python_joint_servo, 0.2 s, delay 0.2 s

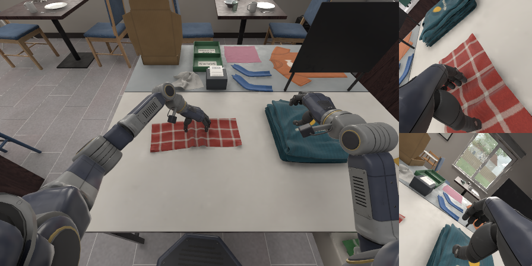R joints 73 39 -62 114 39 -59 4, 544 -286 1022, 49 6 -87, 86 12 50, 52, tips 15 13 124, 21 80 125, 4 80 125, -13 81 122, -28 83 109. L joints 18 58 -58 49 79 -71 -65, 592 64 832, 0 -1 -100, -16 99 -1, 77, tips 15 -1 125, 21 -93 126, 4 -93 125, -13 -94 122, -27 -92 108. Torso joints 577. Base. Head 5 52. Camera 109 6 1431, 61 5 -79, 9 -100 0
right.servo_j([1.274, 0.684, -1.086, 1.992, 0.682, -1.029, 0.062])
right.gripper.move(0.052)
right.move_thumb(0.015, 0.013, 0.124)
right.move_index(0.021, 0.080, 0.125)
right.move_middle(0.004, 0.080, 0.125)
right.move_ring(-0.013, 0.081, 0.122)
right.move_little(-0.028, 0.083, 0.109)
left.servo_j([0.315, 1.015, -1.011, 0.847, 1.387, -1.245, -1.139])
left.gripper.move(0.077)
left.move_thumb(0.015, -0.001, 0.125)
left.move_index(0.021, -0.093, 0.126)
left.move_middle(0.004, -0.093, 0.125)
left.move_ring(-0.013, -0.094, 0.122)
left.move_little(-0.027, -0.092, 0.108)
torso.move(0.577)
base.move(0.000, 0.000, 0.000)
head.move(0.087, 0.907)

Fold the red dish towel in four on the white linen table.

right.move_thumb(0.015, 0.014, 0.125)
right.move_index(0.021, 0.079, 0.125)
right.move_ring(-0.013, 0.082, 0.122)
right.move_little(-0.027, 0.083, 0.109)
left.gripper.move(0.068)
left.move_thumb(0.015, -0.004, 0.125)
left.move_index(0.021, -0.088, 0.125)
left.move_middle(0.004, -0.089, 0.125)
left.move_ring(-0.013, -0.090, 0.122)
left.move_little(-0.028, -0.091, 0.108)
